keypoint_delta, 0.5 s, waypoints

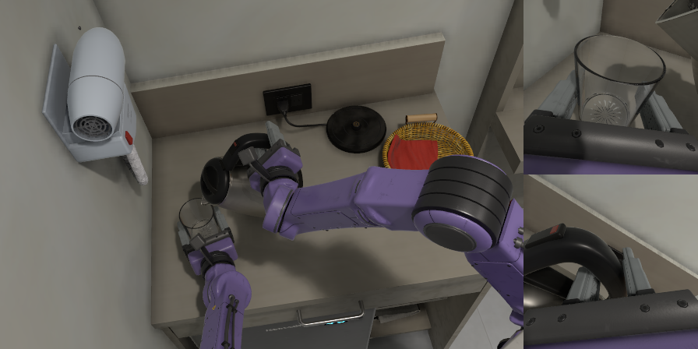R -78 783 631, -19 19 96, 73 -63 27, 33. L -245 976 555, -36 21 91, 93 0 37, 76. Camera 1023, -9 82 56, 99 11 0

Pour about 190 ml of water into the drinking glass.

R490494493515496505492501498 L501498499494500497505500502
